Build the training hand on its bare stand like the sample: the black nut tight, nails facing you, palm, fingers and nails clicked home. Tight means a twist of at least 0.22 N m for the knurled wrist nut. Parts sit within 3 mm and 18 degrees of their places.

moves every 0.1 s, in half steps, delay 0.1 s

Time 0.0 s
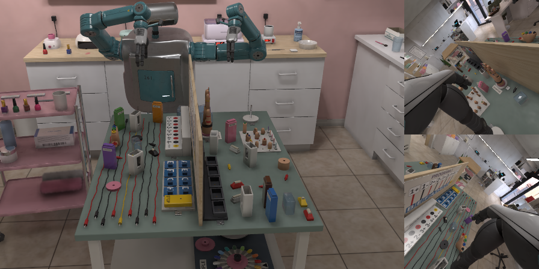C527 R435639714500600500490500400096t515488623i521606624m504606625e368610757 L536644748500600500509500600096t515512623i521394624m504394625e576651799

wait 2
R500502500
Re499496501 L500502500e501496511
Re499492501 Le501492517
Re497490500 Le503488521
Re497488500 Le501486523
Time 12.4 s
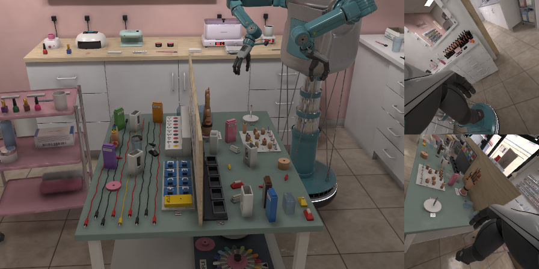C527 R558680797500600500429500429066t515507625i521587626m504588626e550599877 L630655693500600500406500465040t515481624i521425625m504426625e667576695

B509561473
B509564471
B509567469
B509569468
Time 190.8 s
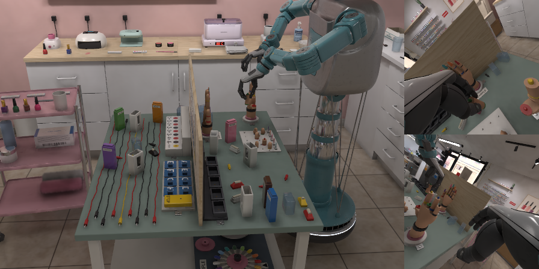C527 R568679794474589463418459461058t515510624i521583625m504583625e632614879 L555680714500600500600500505011t516467624i521441625m504441625e601618645

L528444592t500493498i499504499e454490574
L530452596t500495498i499503499m501504499e456492584
L530462593t500493498i499504499e461496586
L525496578t500492497i500505498e475510577
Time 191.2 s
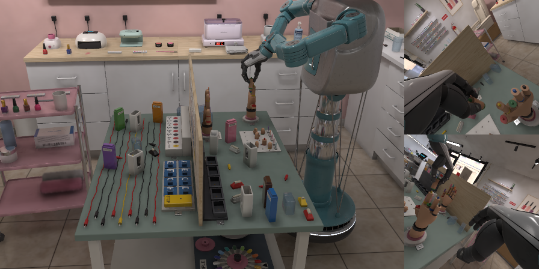C527 R568679794474589463418459461058t515510624i521583625m504583625e632614879 L561667732500600500600500505012t516467624i521441625m504441625e591616660

L518532558t500491497m500505498e489524557
L510548531e499528531
L504542511t500494498i500503499m500504498e505522510
L501526501e504514501
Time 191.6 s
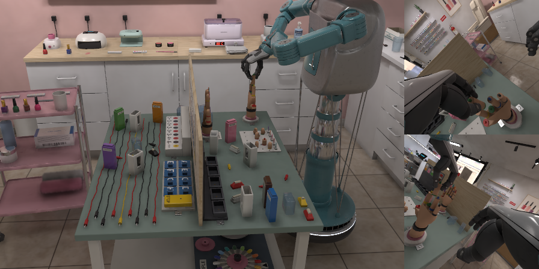C527 R568679794474589463418459461058t515510624i521583625m504583625e632614879 L565671745500600499600500505011t516467624i521441625m504441626e588619672

L500510500
Lt500494499
hold
hold
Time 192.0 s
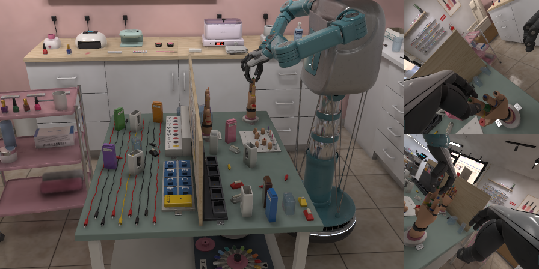C527 R568679794474589463418459461058t515510624i521583625m504583625e632614879 L565674745500600500600500505012t516468624i521441625m504441625e589621673

L500502500
L499506501
L500510503499500499500
L500512503
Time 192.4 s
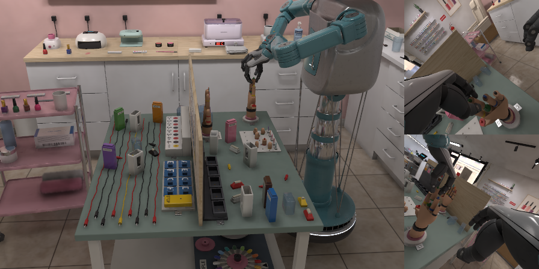C527 R568679794474589463418459461058t515510624i521583625m504583625e632614879 L565675745500600500600500505012t516468624i521441625m504441625e589621673

L500512503499500499500
L500512503499500499500
L500512500
L500510500
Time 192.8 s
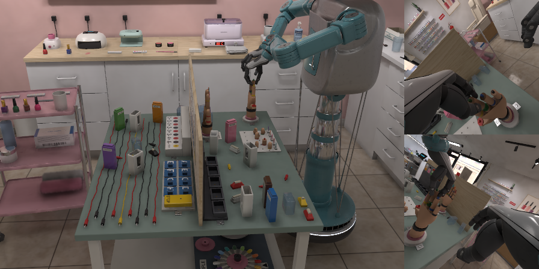C527 R568679794474589463418459461058t515510624i521583625m504583625e632614879 L565677746501600498600499505012t516468624i521441625m504441625e589622674

L500510500
L500508500
L500508500
hold
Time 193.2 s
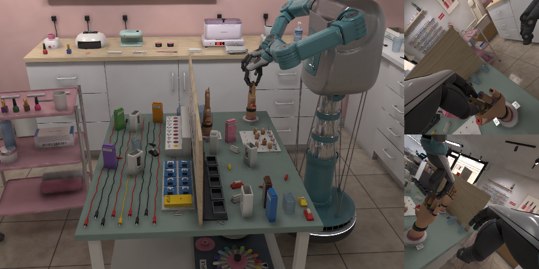C527 R568679794474589463418459461058t515510624i521583625m504583625e632614879 L565679745501600498600499505012t516468624i521441625m504441625e590624674

hold
Lt500495499i499502500m500503499
Lt500498500i500501500m500501500
Lt500501500i500499500m500499500
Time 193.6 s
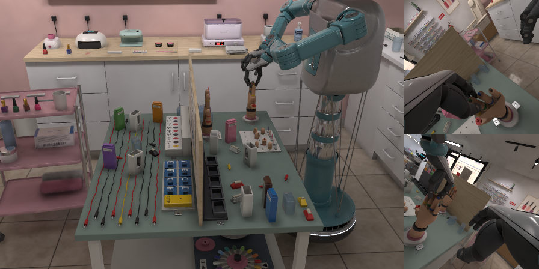C527 R568679794474589463418459461058t515510624i521583625m504583625e632614879 L565680745501600498600499505012t516468624i521441625m504441625e590624674

Lt500501500m500499500
Lt500502500i500498500m500498500
L500500500t500502500i500497500m500498500
Lt500503500i500497500m500497500
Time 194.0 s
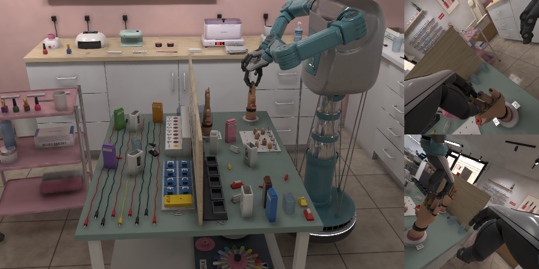C527 R568679794474589463418459461058t515510624i521583625m504583625e632614879 L565680745501600498600499505015t515469625i521440625m504440626e590624674

Lt500501500m500496500
Li500498500
hold
hold
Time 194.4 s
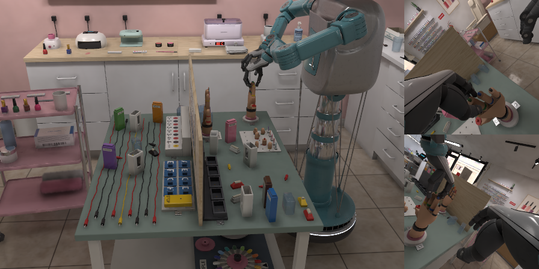C527 R568679794474589463418459461058t515510624i521583625m504583625e632614879 L565680745501600498600499505021t515471625i521436625m504436626e590624674

hold
L500498500
L500492500501500501500
L501482501503500503500
L501478501
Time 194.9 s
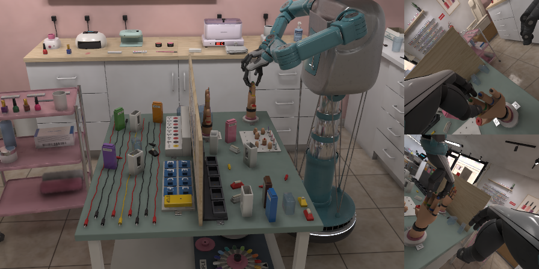C527 R568679794474589463418459461058t515510624i521583625m504583625e632614879 L565679745501600499600500505021t515471625i521436625m504435626e590624674

L500478500
L500486500
L500494500
hold
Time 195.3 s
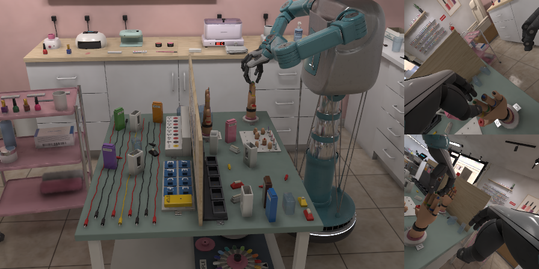C527 R568679794474589463418459461058t515510624i521583625m504583625e632614879 L566675746500600500600500505021t515471625i521436625m504435626e589622673

hold
Lt500494500i500504501m501506500
hold
Lt500494500i500505500m500506500
Lt500495500i500507500m500506500
Lt500499500i500507500m500501500
